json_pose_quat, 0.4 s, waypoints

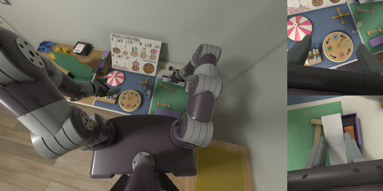R 524 -230 66, 25 37 -90, 95 -28 15, 39. L 330 174 323, 54 -42 -73, -64 -76 -3, 94. Base. Camera 3 -2 888, 42 -1 -91, -2 -100 0
{"right": {"position": [0.524, -0.230, 0.066], "rotation": [0.073, -0.768, -0.598, -0.217], "gripper": 0.039}, "left": {"position": [0.330, 0.174, 0.323], "rotation": [0.110, 0.872, -0.325, 0.349], "gripper": 0.094}, "base": [0.000, 0.000, 0.000]}

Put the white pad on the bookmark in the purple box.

{"right": {"position": [0.564, -0.238, 0.058], "rotation": [0.072, -0.769, -0.597, -0.218], "gripper": 0.038}, "base": [0.000, 0.000, 0.001]}
